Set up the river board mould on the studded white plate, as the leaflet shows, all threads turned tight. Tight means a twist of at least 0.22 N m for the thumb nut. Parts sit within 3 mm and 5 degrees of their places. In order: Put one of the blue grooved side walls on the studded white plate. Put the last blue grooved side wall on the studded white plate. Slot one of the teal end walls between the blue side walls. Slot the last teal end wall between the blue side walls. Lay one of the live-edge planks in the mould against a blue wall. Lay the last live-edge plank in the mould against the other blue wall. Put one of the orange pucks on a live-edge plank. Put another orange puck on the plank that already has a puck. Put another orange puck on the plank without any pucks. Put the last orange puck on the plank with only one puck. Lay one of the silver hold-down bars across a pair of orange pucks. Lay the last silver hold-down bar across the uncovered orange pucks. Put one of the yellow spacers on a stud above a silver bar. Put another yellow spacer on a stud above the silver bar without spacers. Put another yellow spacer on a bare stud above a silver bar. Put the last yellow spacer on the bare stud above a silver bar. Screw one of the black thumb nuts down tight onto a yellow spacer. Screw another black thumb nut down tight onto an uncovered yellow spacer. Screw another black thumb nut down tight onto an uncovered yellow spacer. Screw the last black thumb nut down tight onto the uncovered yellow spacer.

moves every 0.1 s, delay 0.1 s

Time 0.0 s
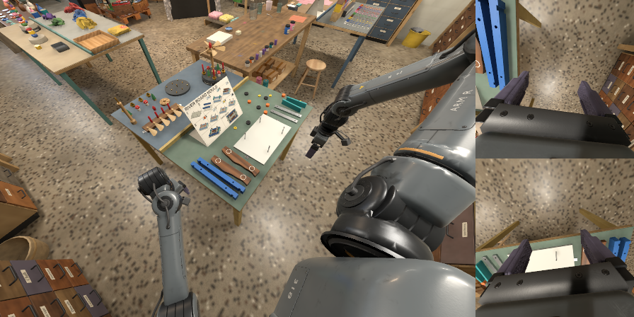C558 R592662365500600500441500419094e612531325 L438668302500600500441500419094e466636220 E446559

hold
L498500500500501501500
L493499502501503504500
L483496504502507509500
L472493507502513514500
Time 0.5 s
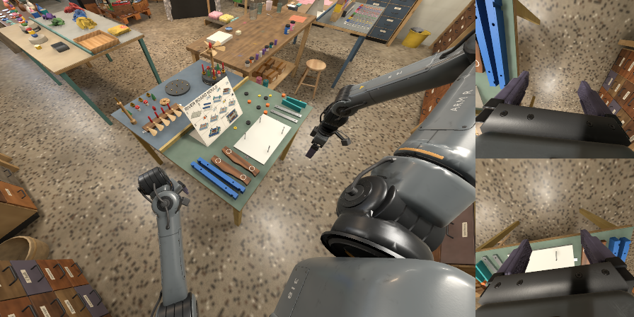C558 R592662365500600500441500419094e612531325 L436668302495600501438498421094e465636219 E446559

L462489511502519520500
L454484515502524525500
L450479517501530529500
L449475519498535532500
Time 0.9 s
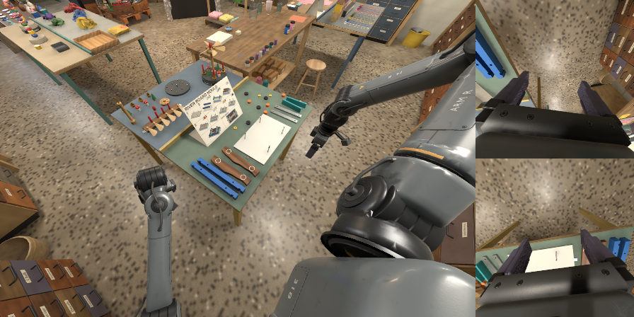C558 R592662365500600500441500419094e612531325 L421663307469595508423480440094e455634217 E446559

L450473521495539534500
L454474520491542535500
L461480516485545535500
L466490509480547534500e455471471
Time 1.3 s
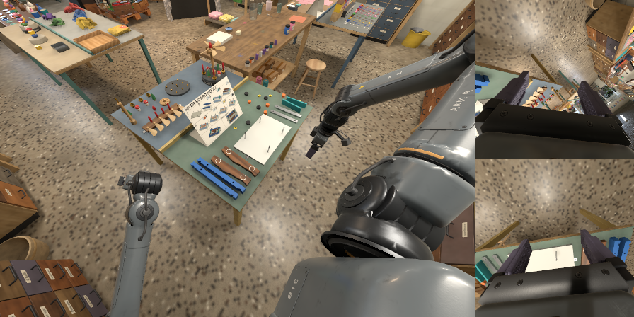C558 R592662365500600500441500419094e612531325 L397651316435568533428431500094e438627209 E446559

L470502498475547531500e456466467
L471515482470545527500e460464464
L471527465467543522500e464462461
L470537445464541516500e469462458
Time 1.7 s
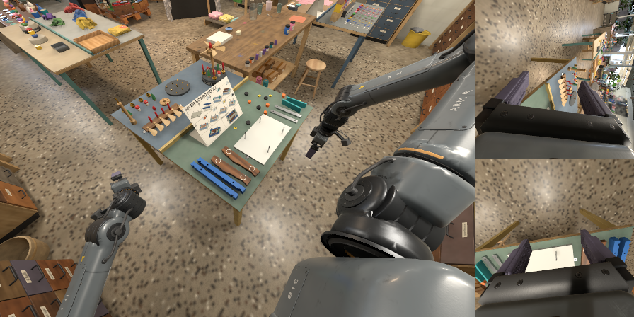C558 R592662365500600500441500419094e612531325 L384654313439557554487425564094e419612196 E446559

L469541426463536510500e474460456
L471541409463531504500e480462456
L474537397464527498500e486465456
L481530390468522493500e491467458
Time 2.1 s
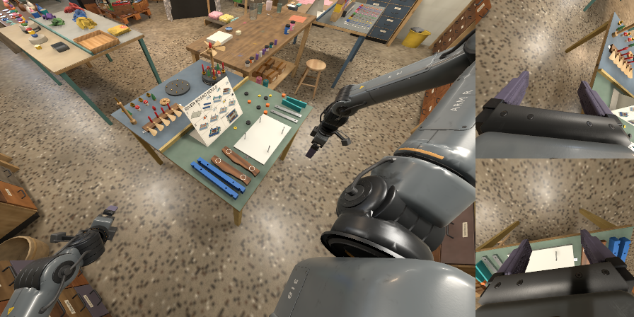C558 R592662365500600500441500419094e612531325 L372669284455576547532464588094e408595177 E446559

L490522390472517490500e495469461
L498516396476513487500e499476464
L505510406480510485500e501481470
L510504418484507486500e502484475
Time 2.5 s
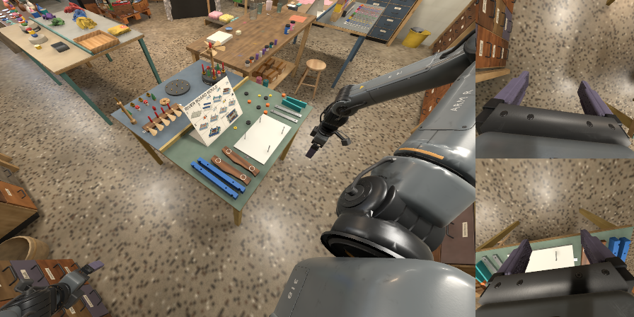C558 R592662365500600500441500419094e612531325 L367679236477595520555496584094e405582159 E446559

L512501434488504488500e504488477
L512500450491502490500e503492484
L509499467494501492500e502495491
L505499483497501495500e501497496
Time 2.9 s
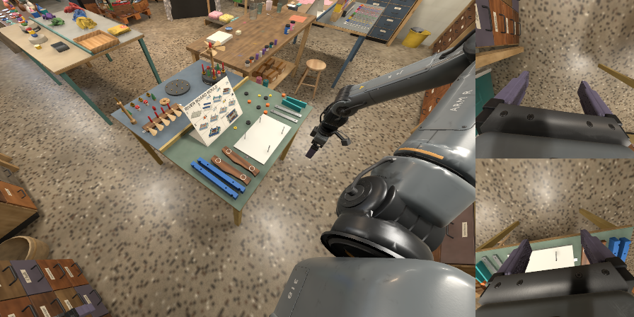C558 R592662365500600500441500419094e612531325 L372680206496600503560501580094e407577148 E446559

hold
L500500499
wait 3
R500500500500499500500
R500501500500497500500
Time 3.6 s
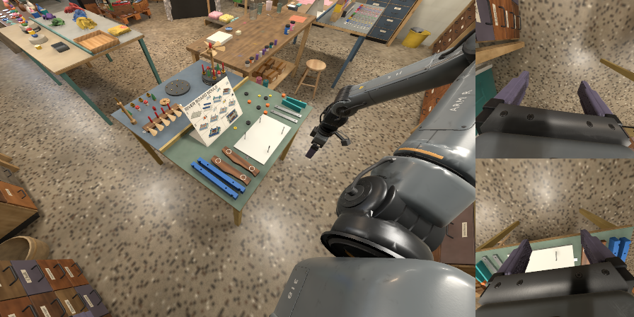C558 R592662365500600500441500419094e612531325 L373680202500600500561500579094e407576147 E446559

R499503499500495500500e503504499
R499504499500493501500e506507499
R499505498500490501500e506508499
R498506499500488501500e506509500
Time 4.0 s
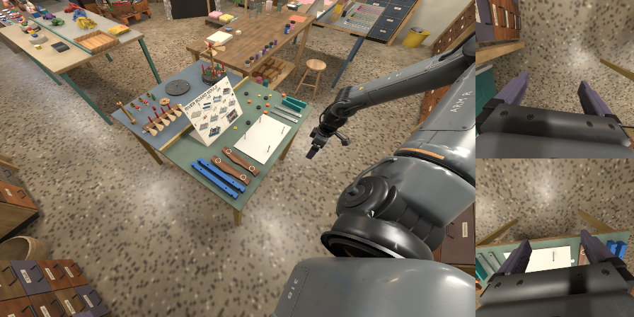C558 R592663364499600500447500415094e613532325 L373680202500600500561500579094e407576147 E446559

R496508498499485501500e507512501
R496509497499482501500e508513501
R494511497500480501500e508514501
R493512497500478502500e508516501
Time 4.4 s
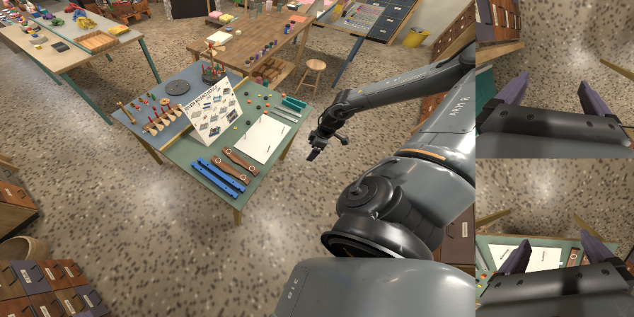C558 R591666364498600499464498407094e616537325 L373680202500600500561500579094e407576147 E446559

R492512497500476502500e507517502
R490512496500474502500e506518503
R487513496500472502500e506519503
R486513497500470502500e505522504
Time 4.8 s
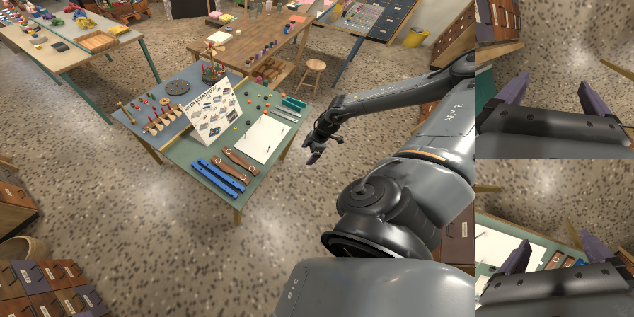C558 R587672362496600497505498400094e619544326 L373680202500600500561500579094e407576147 E446559

R484513497500468502500e504523505
R482512497500466502500e503522505
R481512498501465502500e500521506
R480511498501464503500e498520507
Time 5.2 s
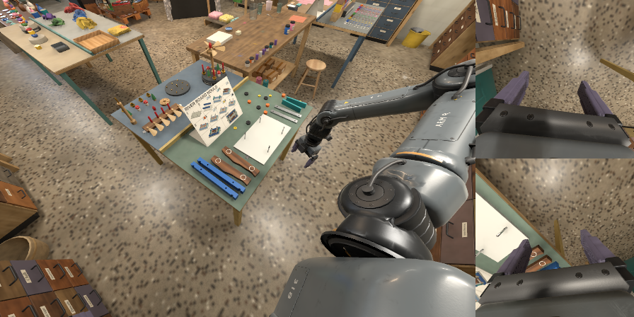C558 R580678360494600495551498414094e621554328 L373680202500600500561500579094e407576147 E446559

R480509499501463503500e497520507
R478508500502462502500e495519508
R477507500502462502500e493519509
R477505501502463502500e491515510
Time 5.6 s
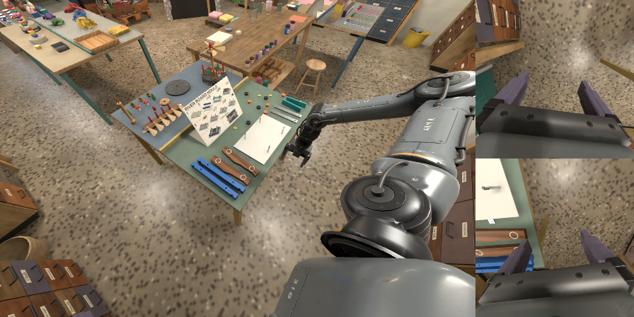C558 R571682360494600494589503455094e619563331 L373680202500600500561500579094e407576147 E446559

R478503503502463502500e491514510
R479502503502464501500e490513510
R479501504503465501500e489511510
R479499505503466501500e488509509
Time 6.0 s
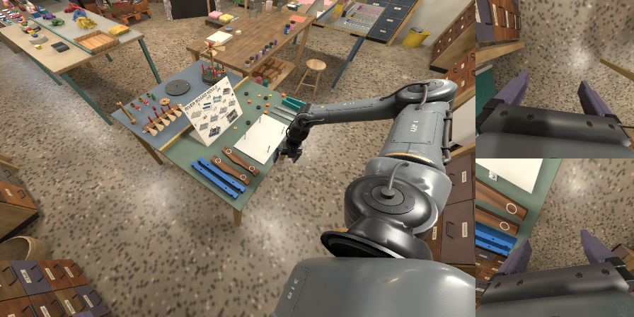C558 R562684361495600493600506504094e615570335 L373680202500600500561500579094e407576147 E446559

R481498505502468501500e488508508
R483497505503470500500e488506507
R484496505503472500500e489505507
R485496505502475500500
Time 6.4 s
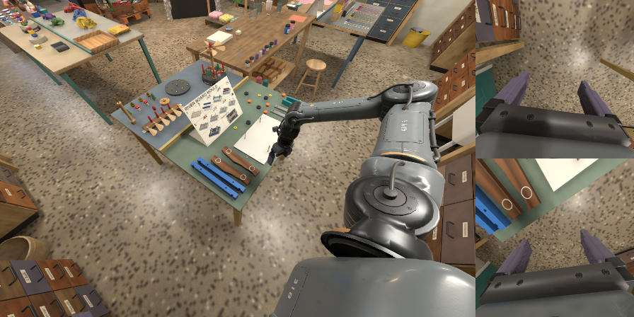C558 R553683363497600495585505553094e610573339 L373679202500600500561500579094e407576146 E446559

R488496506502478499500
R489496505502480499500
R491496504502484500500
R493497503502487500500
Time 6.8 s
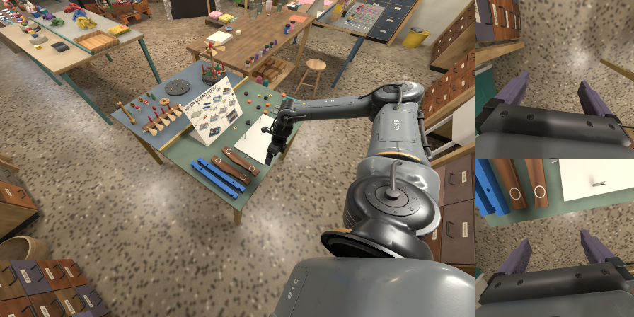C558 R546681365499600498556502582094e606575342 L373680202500600500561500579094e407576147 E446559

R495497503501490499500
R496498502500493499500
R498499501
R500500500500499500500
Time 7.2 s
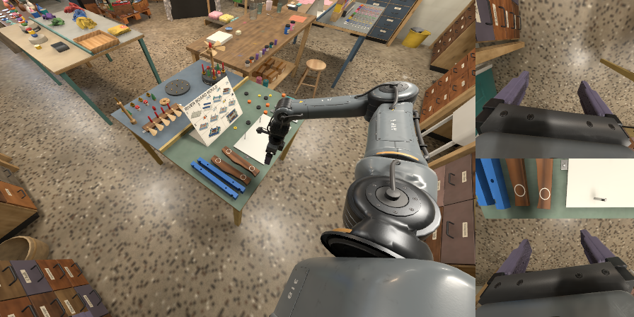C558 R544680367500600500542500591094e604576343 L373680202500600500561500579094e407576147 E446559

R500500500
hold
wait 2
B501496500
B502490500
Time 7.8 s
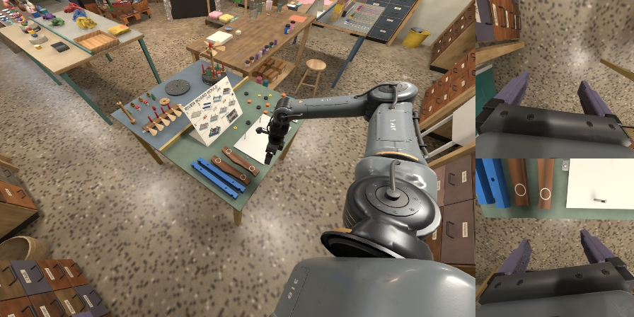C558 R544680367500600500541500591094e604576343 L373680202500600500561500579094e407576147 E446559

B503483500
B505477500
B506472500
B507467500
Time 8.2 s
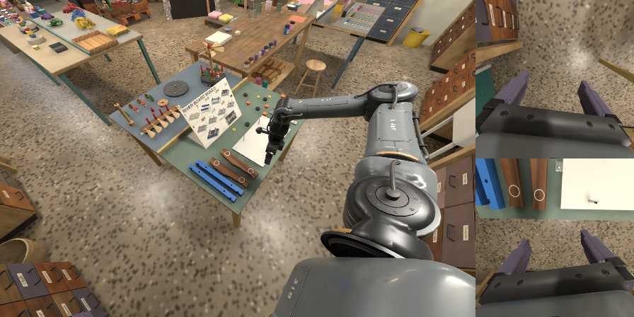C558 R544680367500600500542500591094e604576343 L373680201500600500561500579094e407576147 E446559

B508461500
B509455500
B510451500
B511447500
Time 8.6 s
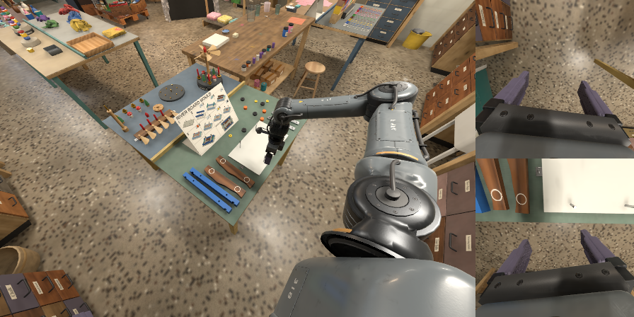C558 R544680367500600500542500591094e604576343 L373680202500600500561500579094e407576147 E446559

B512444500
B513440500
B513437500
B514435500
